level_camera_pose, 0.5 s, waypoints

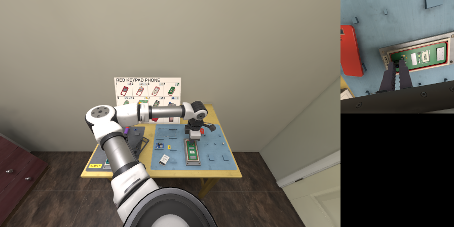R 118 547 366, 0 100 0, -1 0 -100, 9. Base. Head 0 43. Camera 585, 0 68 73, 100 0 0
R530637341500600500499500400009 B500500500 E500500

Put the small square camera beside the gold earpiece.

R530638341500600500499500400014
